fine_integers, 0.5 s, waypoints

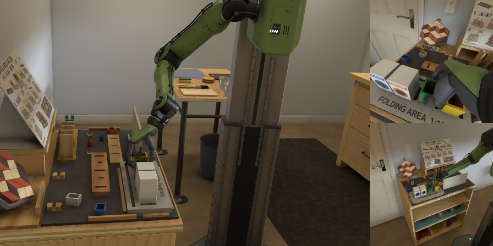R 363 -474 84, 40 14 -91, 18 -98 -7, 45, tips 16 16 124, 20 76 125, 4 76 124, -10 40 66. Base. Camera 1621 -424 701, -94 7 -34, 4 100 8
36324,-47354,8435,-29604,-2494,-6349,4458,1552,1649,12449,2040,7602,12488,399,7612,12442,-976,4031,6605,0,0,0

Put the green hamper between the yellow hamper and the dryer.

36252,-47517,8134,-29774,-2520,-5921,3008,1545,2245,12315,2070,7345,12460,420,7340,12373,-976,4058,6651,-3,0,-1
